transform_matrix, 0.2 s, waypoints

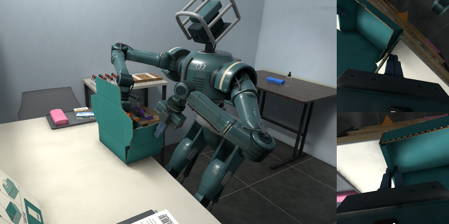R 445 -123 864, 26 3 -97, -10 99 0, 9. L 385 162 926, 30 -34 -89, -34 83 -43, 0. Base. Camera 848 943 1374, -50 -78 -37, -85 53 3
right matrix: -0.961 -0.101 0.255 0.445 -0.097 0.995 0.030 -0.123 -0.257 0.004 -0.966 0.864; gripper: 0.009
left matrix: -0.890 -0.342 0.301 0.385 -0.435 0.835 -0.338 0.162 -0.135 -0.432 -0.892 0.926; gripper: 0.000
base: 0.000 0.000 0.000

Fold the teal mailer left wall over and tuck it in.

right matrix: -0.961 -0.110 0.254 0.445 -0.107 0.994 0.027 -0.122 -0.256 -0.001 -0.967 0.863; gripper: 0.000
left matrix: -0.927 -0.207 0.311 0.400 -0.275 0.942 -0.191 0.134 -0.254 -0.263 -0.931 0.937
